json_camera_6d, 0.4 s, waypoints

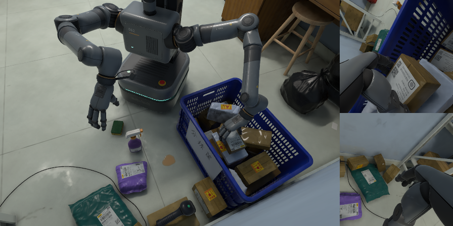R -238 7 774, -5 55 83, -38 76 -53, 96, tips 17 -13 122, 29 106 123, 6 107 125, -18 107 121. L 308 114 1005, 12 75 65, 96 -25 11, 86, tips 16 7 123, 28 -96 124, 6 -94 125, -17 -93 121. Camera 1186, 5 -55 -83
{"right": {"position": [-0.238, 0.007, 0.774], "rotation": [0.926, 0.340, -0.168, -0.375, 0.762, -0.528], "gripper": 0.096, "thumb": [0.017, -0.013, 0.122], "index": [0.029, 0.106, 0.123], "middle": [0.006, 0.107, 0.125], "ring": [-0.018, 0.107, 0.121]}, "left": {"position": [0.308, 0.114, 1.005], "rotation": [-0.245, -0.608, 0.756, 0.962, -0.250, 0.111], "gripper": 0.086, "thumb": [0.016, 0.007, 0.123], "index": [0.028, -0.096, 0.124], "middle": [0.006, -0.094, 0.125], "ring": [-0.017, -0.093, 0.121]}}

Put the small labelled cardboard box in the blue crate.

{"right": {"position": [-0.238, 0.007, 0.774], "rotation": [0.925, 0.340, -0.168, -0.375, 0.762, -0.528], "gripper": 0.096, "thumb": [0.017, -0.013, 0.122], "index": [0.029, 0.106, 0.124], "middle": [0.006, 0.107, 0.125], "ring": [-0.018, 0.107, 0.121]}, "left": {"position": [0.311, 0.123, 1.016], "rotation": [-0.243, -0.607, 0.757, 0.962, -0.254, 0.105], "gripper": 0.071, "thumb": [0.018, -0.012, 0.127], "index": [0.028, -0.085, 0.125], "middle": [0.006, -0.089, 0.125], "ring": [-0.018, -0.091, 0.121]}}
